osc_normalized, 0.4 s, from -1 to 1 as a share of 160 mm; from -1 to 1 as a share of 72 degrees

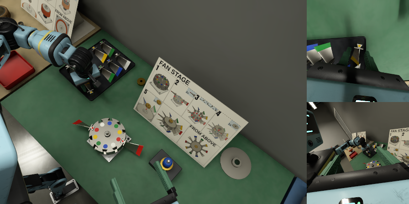R 418 -196 1266, 6 100 -7, 95 -8 -31, 110. L 438 297 922, -1 1 -100, -100 -2 1, 40. Base. Camera 369 -263 1828, 29 35 -89, 86 -50 9

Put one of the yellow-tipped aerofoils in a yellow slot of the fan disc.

[0.000, 0.000, 0.000, 0.000, 0.000, 0.000, -1.00, 0.000, 0.003, -0.019, -0.001, 0.001, 0.011, 0.27, 0.000, 0.000, 0.000]
